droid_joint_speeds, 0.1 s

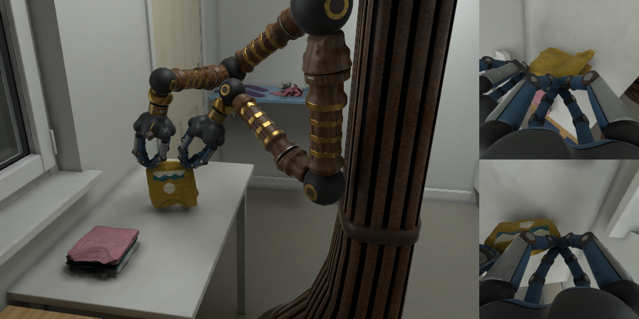R joints 35 54 -95 111 41 -94 108, 610 -22 985, 25 0 -97, 81 -55 20, 6, tips 0 -14 175, 10 -1 173, 0 11 173, -12 2 174. L joints 31 -10 -75 125 -34 -96 87, 488 -49 987, 54 6 -84, -45 -83 -35, 6, tips 0 15 175, 9 2 173, 0 -11 174, -12 -3 175. Torso joints 509. Base. Camera 85 1178 1521, 17 -91 -38, -98 -18 -1

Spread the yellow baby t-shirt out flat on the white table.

[-0.16, 0.02, 0.18, -0.04, 0.07, -0.09, 0.08, 1.00, 0.000, 0.000, 0.000, 0.000, 0.000, 0.000, 0.000, 0.000, 0.000, 0.000, 0.000, 0.000, -0.10, -0.10, 0.33, 0.24, 0.10, 0.02, -0.49, 1.00, 0.000, 0.000, 0.000, 0.000, 0.000, 0.000, 0.000, 0.000, 0.000, 0.000, 0.000, 0.000, 0.000, 0.000, 0.000, 0.00]
